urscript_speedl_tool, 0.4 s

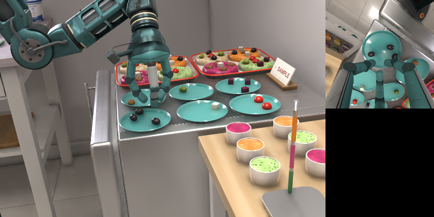R -49 325 800, 0 100 0, -18 0 98, 24, tips 0 -20 152, 18 10 152, -18 10 152. Base. Camera 1235, -3 41 91, 100 8 0

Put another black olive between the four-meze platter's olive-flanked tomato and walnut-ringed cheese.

speedl(in_tool([0.004, -0.055, 0.015, 0.01, 0.00, 0.18]), a=5)
rq_move(213)
set_thumb([0.000, 0.000, 0.000])
set_index([0.000, 0.000, 0.000])
set_middle([0.000, 0.000, 0.000])
set_base([0.000, 0.000, 0.000])
